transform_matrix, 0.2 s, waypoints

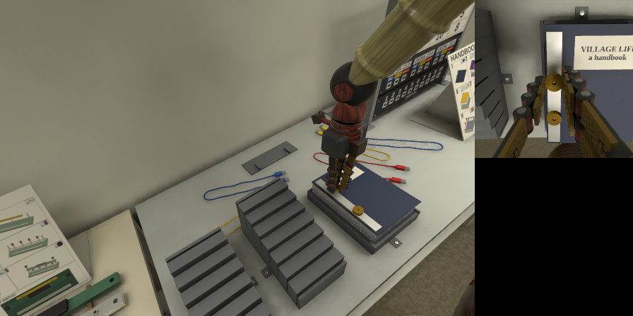R 517 90 124, 0 0 -100, -5 -100 0, 22. Base. Camera 271 499 630, 67 -36 -65, -58 -80 -15
matrix: 0.999 -0.053 -0.005 0.517 -0.053 -0.999 0.002 0.090 -0.005 -0.002 -1.000 0.124; gripper: 0.022
base: 0.000 0.000 0.000

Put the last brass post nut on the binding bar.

matrix: 0.999 -0.053 -0.006 0.521 -0.053 -0.999 0.001 0.090 -0.006 -0.001 -1.000 0.116; gripper: 0.000
